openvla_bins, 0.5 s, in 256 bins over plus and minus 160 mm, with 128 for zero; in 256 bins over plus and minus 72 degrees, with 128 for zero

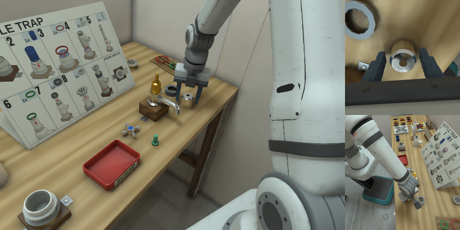R 52 -58 818, -12 75 65, 98 18 -2, 56. Camera 1332, 12 -75 -65

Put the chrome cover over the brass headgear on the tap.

128 129 128 128 128 128 42
